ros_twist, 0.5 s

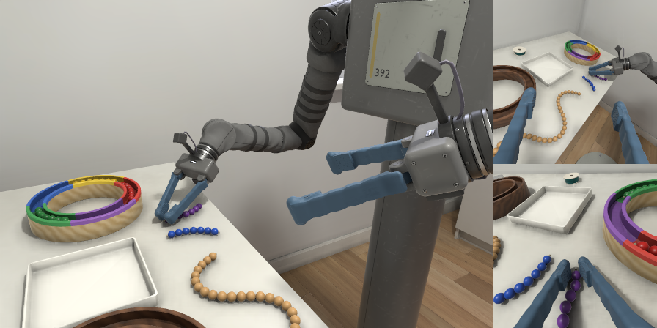R 502 -294 812, 77 31 -55, 37 -93 0, 13. L 447 110 1026, 33 -82 -46, -91 -41 8, 124. Camera 762 387 1214, -54 -76 -36, -81 58 0

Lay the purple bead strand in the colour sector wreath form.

right_twist: {linear: {x: 0.010, y: -0.017, z: 0.118}, angular: {x: 0.00, y: 0.00, z: 0.00}}
right_gripper: {position: 0.009}
left_twist: {linear: {x: 0.000, y: 0.000, z: 0.000}, angular: {x: 0.00, y: 0.00, z: 0.00}}
left_gripper: {position: 0.124}
